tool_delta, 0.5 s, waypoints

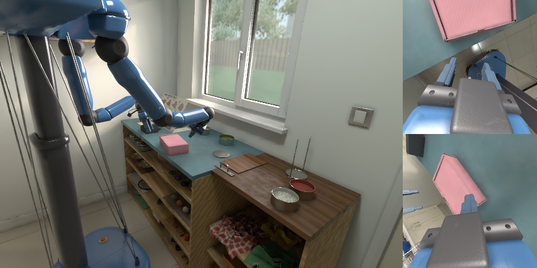R -44 475 1317, -44 79 44, 85 51 -7, 0. L -321 465 1361, 34 94 -8, 0 -9 -100, 61. Base. Camera 1416, 2 33 94, 100 -5 0

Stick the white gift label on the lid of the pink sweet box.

R500500500 L463448471490518452504 B500500500
